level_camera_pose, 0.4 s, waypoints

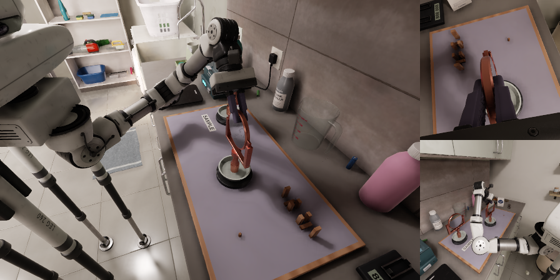R 76 317 433, 20 76 -62, -95 0 -31, 12. Base. Camera 572, -1 67 74, 100 1 0
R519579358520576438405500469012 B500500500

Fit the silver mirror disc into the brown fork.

R519582358520576438405500469000
